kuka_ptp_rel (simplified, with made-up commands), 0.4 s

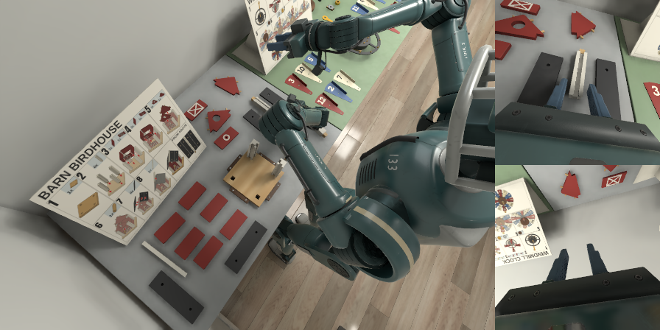R joints 117 27 -102 103 -118 64 -104, 574 -35 310, 78 16 -60, -20 98 0, 36. L joints 95 -8 -128 93 -136 77 129, 507 -42 31, 78 11 -62, 14 -99 0, 39. Torso joints 404. Base. Camera 213 465 819, 22 -32 -92, -66 -75 10

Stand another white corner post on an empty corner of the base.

R: PTP_REL {A1 0.04, A2 -0.01, A3 0.03, A4 -0.05, A5 0.08, A6 0.02, A7 -0.07}
L: PTP_REL {A1 -1.10, A2 -0.48, A3 -1.28, A4 -2.08, A5 -0.61, A6 -1.51, A7 0.10}
